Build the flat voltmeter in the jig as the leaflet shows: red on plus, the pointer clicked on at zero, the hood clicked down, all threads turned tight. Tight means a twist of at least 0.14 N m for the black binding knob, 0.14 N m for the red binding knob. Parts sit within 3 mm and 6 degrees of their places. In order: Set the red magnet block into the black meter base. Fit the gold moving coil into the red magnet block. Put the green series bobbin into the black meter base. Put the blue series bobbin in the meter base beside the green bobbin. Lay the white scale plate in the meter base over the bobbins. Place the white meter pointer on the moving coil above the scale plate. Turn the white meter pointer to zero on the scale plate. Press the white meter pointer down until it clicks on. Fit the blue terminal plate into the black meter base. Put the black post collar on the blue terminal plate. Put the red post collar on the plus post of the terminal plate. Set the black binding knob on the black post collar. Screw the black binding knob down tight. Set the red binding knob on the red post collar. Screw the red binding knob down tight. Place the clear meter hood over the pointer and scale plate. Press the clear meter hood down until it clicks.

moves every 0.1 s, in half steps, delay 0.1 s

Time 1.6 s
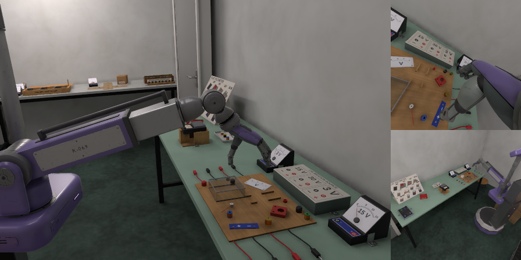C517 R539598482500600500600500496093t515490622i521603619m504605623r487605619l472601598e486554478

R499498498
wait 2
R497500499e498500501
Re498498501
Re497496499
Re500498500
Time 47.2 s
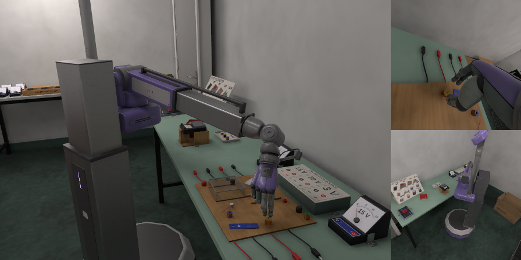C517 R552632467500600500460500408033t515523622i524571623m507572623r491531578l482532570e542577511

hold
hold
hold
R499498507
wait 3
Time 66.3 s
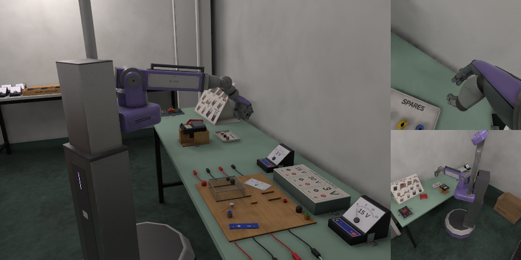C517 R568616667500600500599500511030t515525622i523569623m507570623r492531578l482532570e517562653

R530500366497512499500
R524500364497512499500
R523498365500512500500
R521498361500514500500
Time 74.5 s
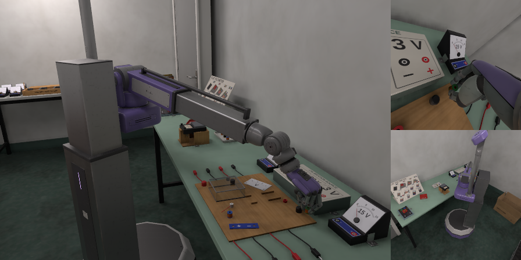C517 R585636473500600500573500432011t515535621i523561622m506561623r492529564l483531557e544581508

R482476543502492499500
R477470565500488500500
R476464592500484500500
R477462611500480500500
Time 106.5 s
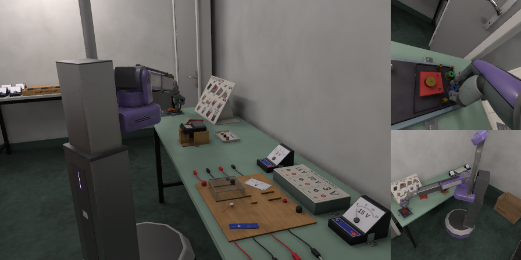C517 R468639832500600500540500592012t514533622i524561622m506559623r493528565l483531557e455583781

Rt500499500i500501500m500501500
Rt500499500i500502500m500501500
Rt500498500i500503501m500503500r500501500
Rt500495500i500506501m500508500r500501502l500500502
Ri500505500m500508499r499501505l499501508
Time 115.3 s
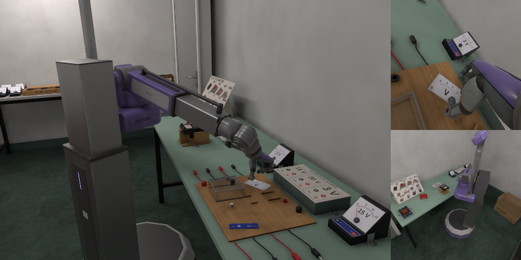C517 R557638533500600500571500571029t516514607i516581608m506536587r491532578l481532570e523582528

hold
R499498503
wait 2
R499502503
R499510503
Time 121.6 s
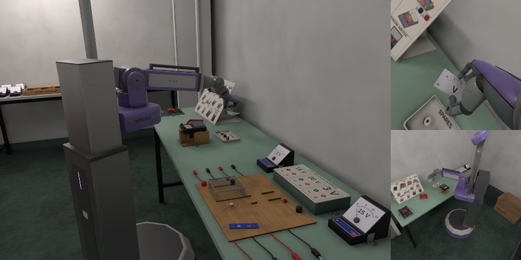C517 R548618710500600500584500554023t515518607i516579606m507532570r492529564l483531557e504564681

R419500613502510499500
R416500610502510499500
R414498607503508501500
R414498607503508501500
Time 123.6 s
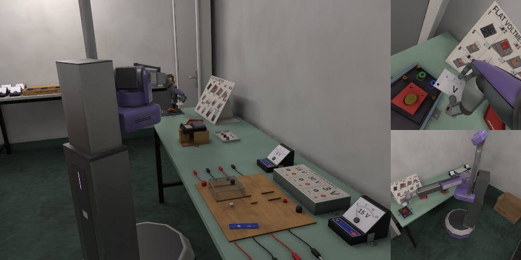C517 R468630826501600500596500528023t515518607i516579606m507532570r492529564l483531557e439577792

R476520548
R483512530
R492504512502500499500t501508497
hold
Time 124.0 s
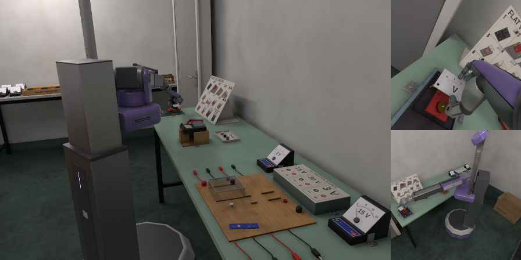C517 R463635836500600500596500527023t515518607i516579606m507532570r492529564l483531557e436580800

hold
hold
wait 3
R500496496
hold
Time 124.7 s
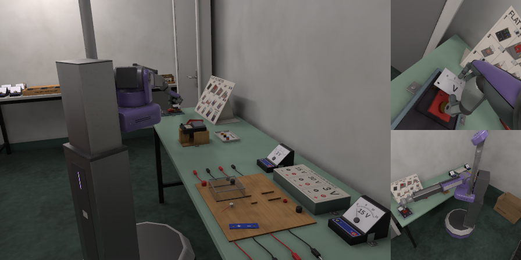C517 R463635836500600500596500526022t516519606i516580606m507532570r492529564l483531557e436580800

R500496496
hold
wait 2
R501498497503500501500
R501500497503500503500
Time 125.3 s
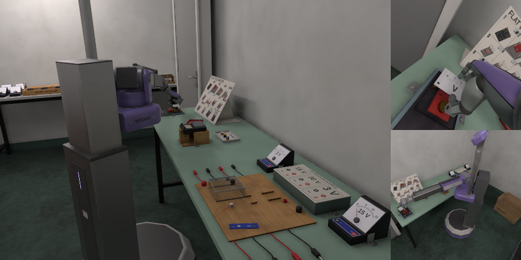C517 R463635836500600500596500526022t516519606i516580606m507532570r492529564l483531557e436580799

R500502496506500504500
R500502496508500503500
R498504496506498504500
R499506498t499506498
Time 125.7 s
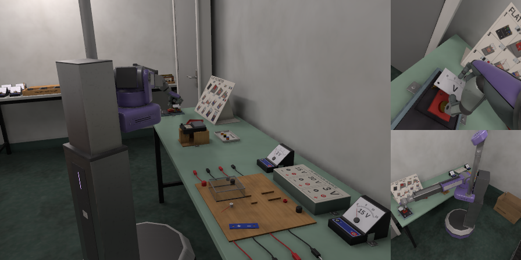C517 R463636836498600505596501527022t516519606i516580606m507532570r492529564l483531557e437581797

R499506498503500501500
R501504497
hold
R501500497
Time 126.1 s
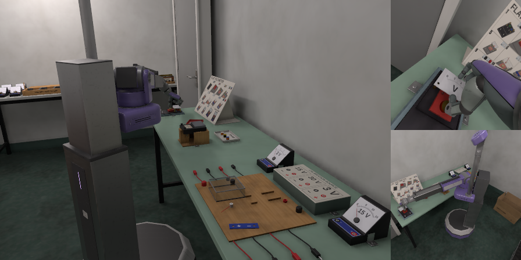C517 R463637836497600506596501527022t516519607i516580606m507532570r492529564l483531557e437582797

R499500498
hold
hold
hold
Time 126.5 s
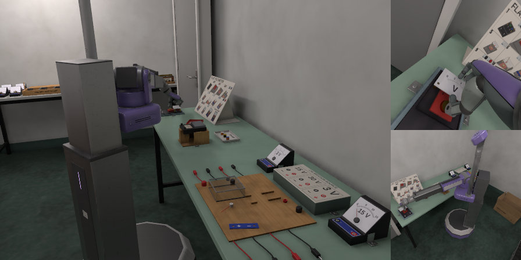C517 R463638836497600506596501527022t516519607i516580606m507532570r492529564l483531557e437582797

R501498497
R501500497t499505498i501493498
Rt500502500i501498500r500500499l501500500
Rt500499500i500500501r500500499l500500499
R499498498i500501501r499500500l500500501
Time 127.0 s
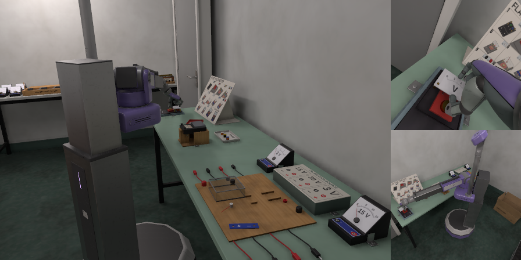C517 R463638836497600506596501527023t516519607i516580606m507532570r492529564l483531556e437583797

Rt500499500i499502502r499500500l500500501
Rt500498501i499502503r500500501
Rt499496501i499502503r501500500
Rt499496502
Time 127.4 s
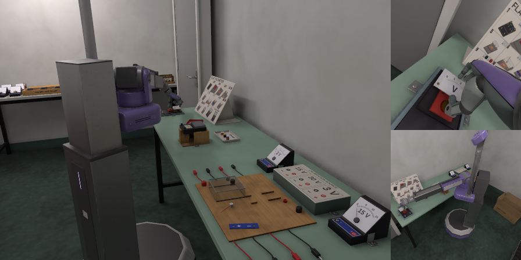C517 R463638836497600506596501527025t516517607i515582609m507532570r492529565l483531557e437583797

Rr500500499
R501496497
R501494497
R501484497
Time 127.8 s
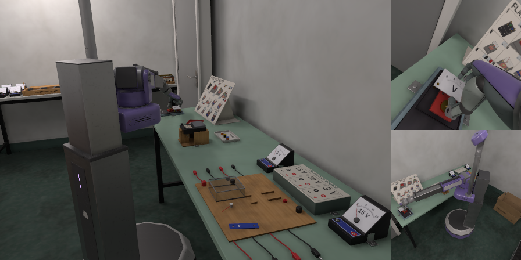C517 R463637836497600506596501527028t515514609i515583610m507532570r493529564l483531557e437582797

R499476498t500499500m500500503r500500502l500500502
R499466498i500499499m500502509r499501505l500501505
R499460498m500501511r499501505l500500506
R501462497m500502511l500501509
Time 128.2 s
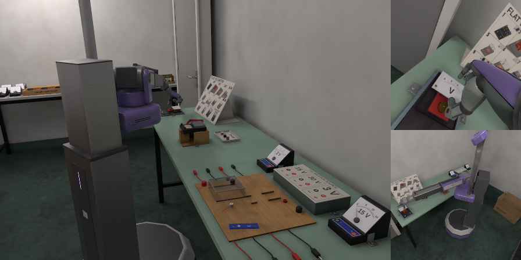C517 R463632836497600506596501527029t515514609i515582609m507533577r492530569l482531561e437577797

R501474497m500502508r500500506l500500505
R501486497m500503505r500500505
Rm500502503r500500504l500501502
Rr499502504l500501505
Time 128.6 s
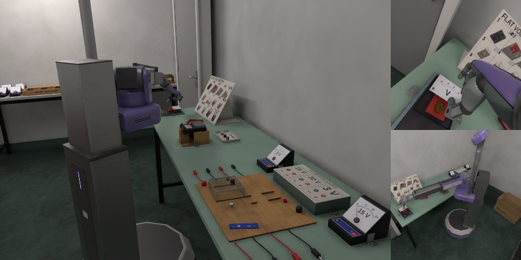C517 R463628836497600506596501527030t515514609i515582609m507536586r492530575l482531566e437574796

hold
Rl500501502
Rl500500502
Rm500500501l500500501
Rt501498502i500503503
Rt501492508i499510508
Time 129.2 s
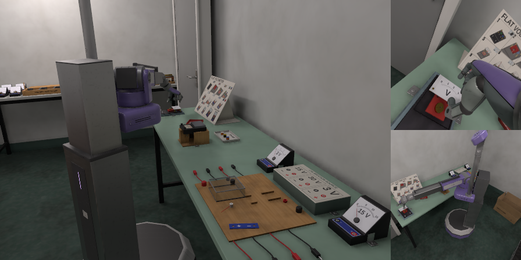C517 R463628836497600506596501527031t515513609i515582609m507536587r491532579l482532570e437574796

Rt501485512i500517510
Rt500481510i501516506
Rt499485506i501508502
Ri501505499
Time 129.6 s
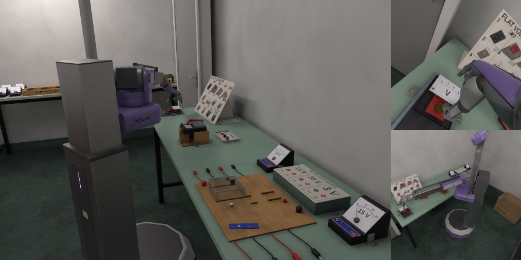C517 R463628836497600506596501527057t516496621i515600619m507536587r491532579l482532570e437574796

Rt500496500
Rt500499499
R501496497497500499500t500501500i500498501
R504492489492502497500t500505500i500495502
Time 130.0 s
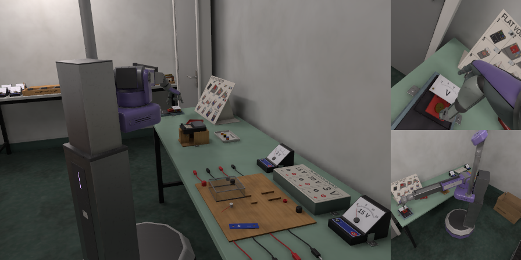C517 R463628836497600506596501527064t515491622i516603619m507536587r491532579l482532570e437574797

R509488476489504494500t500508500i500492502
R519482454491506495500t500510500i500490503
R529476432497508497500t499511500i499491502
R540466408500512500500t499511500i499493501
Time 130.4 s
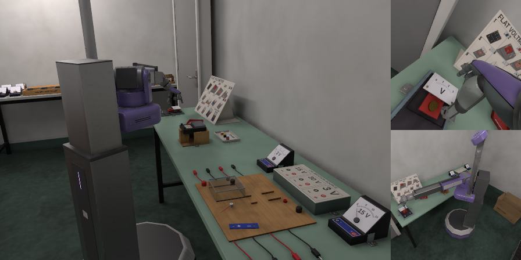C517 R466626829500600500597500524050t515500622i516593621m507536587r491532579l482532570e439572792

R547462394500516500500t500511500i500493501
R554462381500518500500t500509500i500491501
R557464378500518500500t500507500i500490501
R562468374498518501500t500505500i500489500
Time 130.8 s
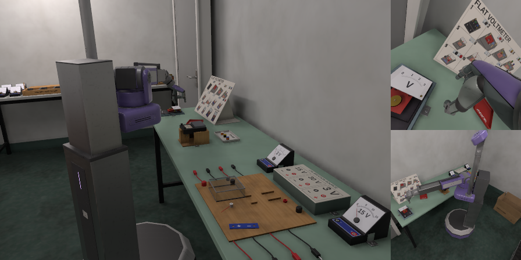C517 R476619807500600500599500513033t515512622i515583623m507536587r491532579l482532570e446565772

R564476373498516501500t500504500i500489500
R565488376499516498500t500505500i500492500
R567496376499516498500t500506500i500495500
R570500377497516499500t500507500i500496500
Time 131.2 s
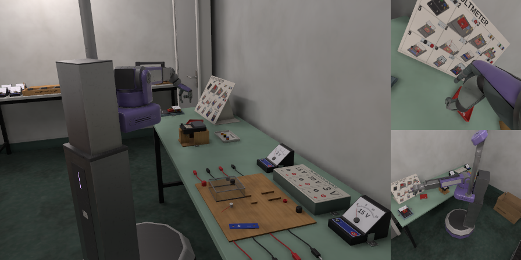C517 R489615782500600501600500501020t515518622i515571623m507536587r491532579l482532570e457562751

R572500378498516501500t500507500i500497500
R575500379500514500500t500504500
R576498381499514498500i500498500
R578498382497514499500t501507498i501492499m500500499r500499498l501500500
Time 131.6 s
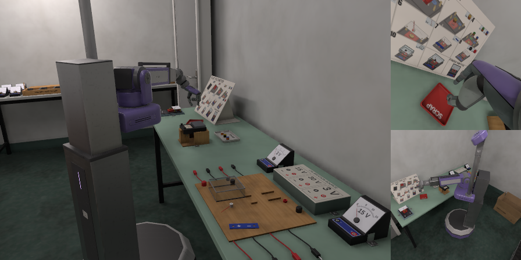C517 R504616757500600501600501491012t515525622i515568623m507536587r491532579l482532570e468562730

R580500385497512499500t500502500i499500500m499500500r500500499l500500501
R582500384500512500500t500501500i500502500
R584498385500512500500
R586498385499512498500
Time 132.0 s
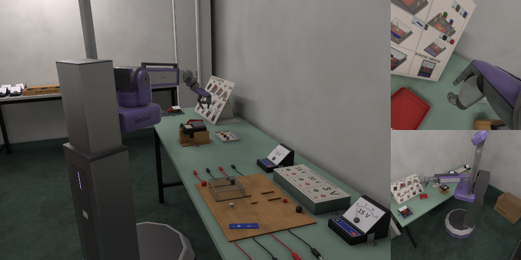C517 R520615734499600501598501482009t515528622i515567623m506536587r491532578l481532570e481562711

R587500386499512498500m501500500
R585500387499512498500
R587500386497512499500
R584500385497512499500
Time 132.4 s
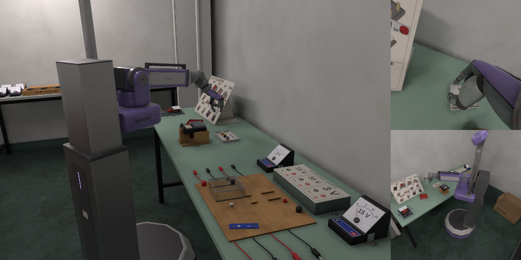C517 R538615711499600501597501474009t515527622i516567623m507536587r491532578l481532571e494562694

R581500383499512498500
R576498381499510498500
R570498379499510498500
R566500374499508498500
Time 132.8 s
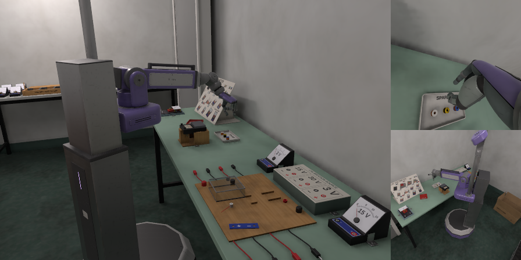C517 R554615687499600500594501467009t515527622i516568623m507536587r491532578l481532571e507562677

R560500370499508498500
R552500367497506499500
R545500366497506499500
R537500363499506498500
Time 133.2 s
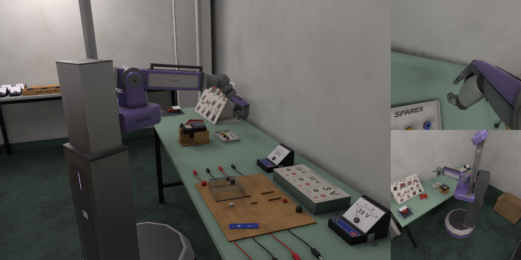C517 R565615660499600500593501463009t515527622i516568623m507536587r491532578l481532571e516562656

R530498362
R521498361497504499500
R514500360497504499500
R507500359497504499500
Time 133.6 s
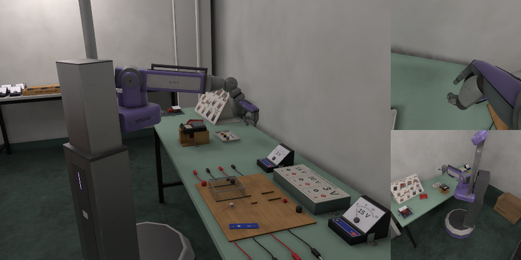C517 R571615632499600500591501460009t515527622i516568623m507536587r491532578l481532571e520562635

R500500358497504499500
R490498360497506499500
R482498361500506500500
R474500363500506500500
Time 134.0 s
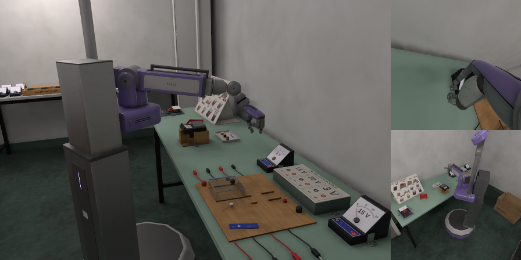C517 R570615603500600500590500457009t515527622i516568623m507536587r491532578l481532571e518562612

R467504363497506499500
R458510368497508499500
R451516371498508501500
R443518374498508501500
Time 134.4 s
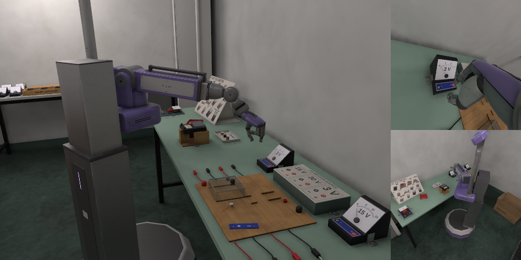C517 R563617575500600501588500453009t515527622i516568623m507536587r491532578l481532571e512563591

R438516377498510501500
R433516381498512501500
R433518381498512501500
R433518381498514501500
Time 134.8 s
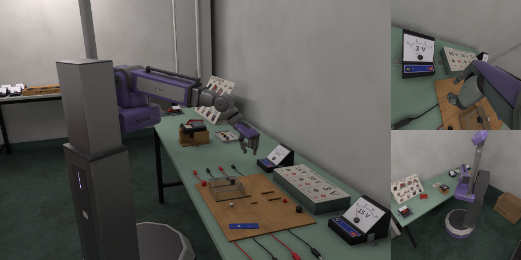C517 R550621550500600501585500447009t515527622i516568623m507536587r491532578l481532571e503566573

R434518378498516501500
R439520378498516501500
R442524377498516501500
R449528381498516501500
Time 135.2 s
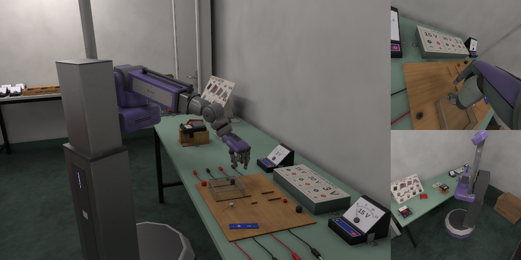C517 R537625524500600501578500438009t515527622i516568623m507536587r491532578l481532571e494570553

R456532386498514501500
R464532400498512501500
R474528422498510501500
R484520444498508501500
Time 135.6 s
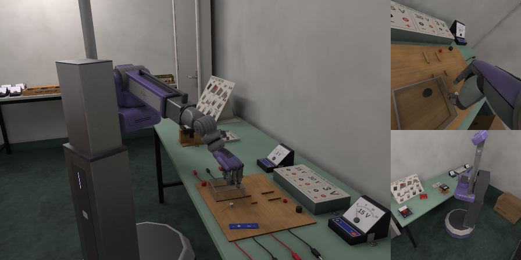C517 R528631502500600501572500431009t515527622i516568623m507536587r491532578l481532571e490576536

R491512465498506501500
R495506485
hold
hold
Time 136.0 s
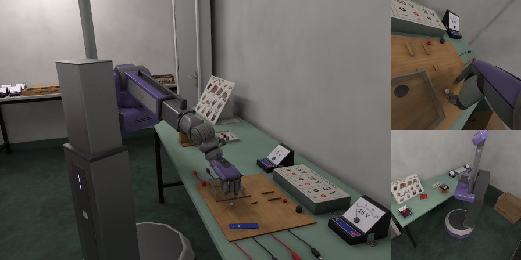C517 R526634495500600500570500429009t515527622i516568623m507536587r491532578l481532571e490578533

hold
R501498502
hold
R500498504
hold
R502500504
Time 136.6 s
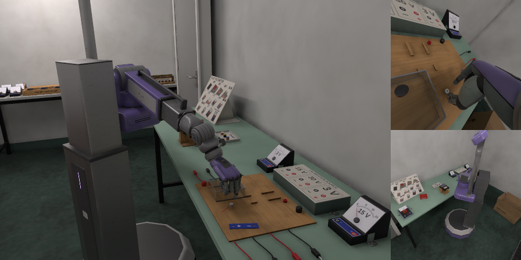C517 R526634496500600500570500429009t515527622i516568623m507536587r491532578l481532571e490578533

hold
hold
R499504503
R499510503
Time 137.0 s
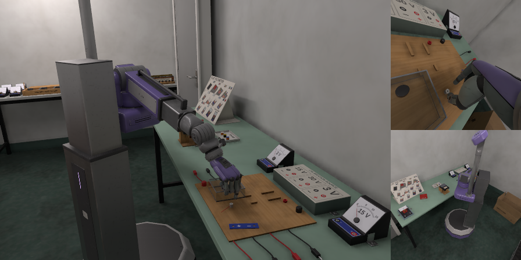C517 R526634496500600500570500429009t515527622i516568623m507536587r491532578l481532571e490578533

R499520503
R499528503
R499532503
R499526503
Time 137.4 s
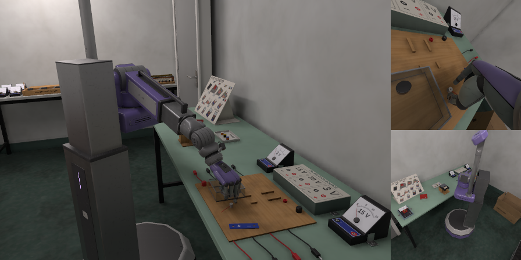C517 R526640496500600500570500429009t515527622i516568623m507536587r491532578l481532571e490583533

R499518503
R501510502
hold
hold
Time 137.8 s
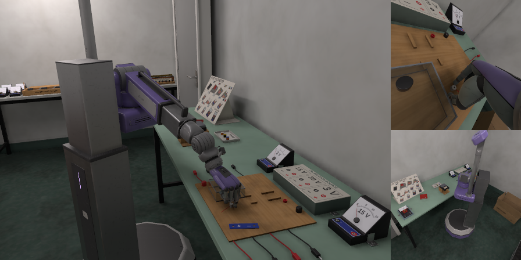C517 R526643496500600500570500429009t515528622i516568623m507536587r491532578l481532571e490585533

Rt500502500i500501500
Rt500505500i500498500
hold
Rt500505500
Rt500504500i500497500
Rt499504500i500496499
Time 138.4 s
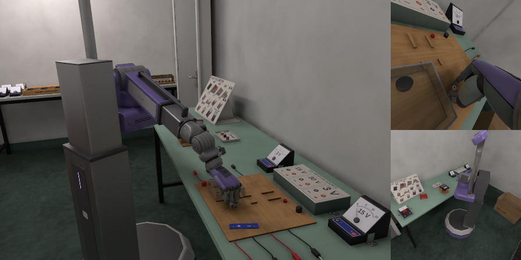C517 R526643496500600500570500429003t515533622i516566623m507536587r491532578l481532571e490585533

Rt499504500i500496499
Rt500504500i500498500
Rt500504500i499502501
Rt501501499i500505501
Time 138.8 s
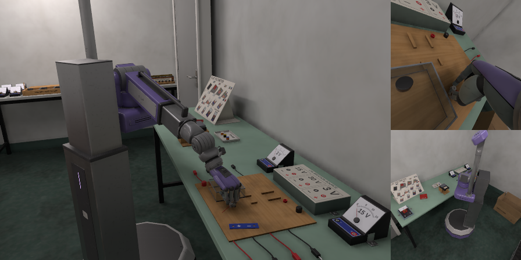C517 R526643496500600500570500429000t515537622i516563622m507536587r491532578l481532571e490585533

Rt501505498i500499500m500499497r500499497l501500498
Rt501509497i501494499m500498496r500499496l502499496
Rm500498496r500499496
Rm500498496r500499496l502500496
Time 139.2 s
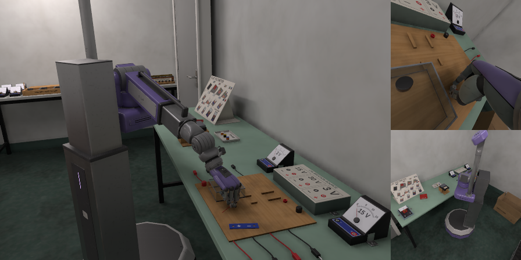C517 R526643496500600500570500429000t516540621i516564622m507536585r491531576l482531568e490585533

Rm500498496r500499496l502500496
R499496503m500498496r500499496
R499490503m500498496r500499496l501500497
R500482500m500499496r500499496
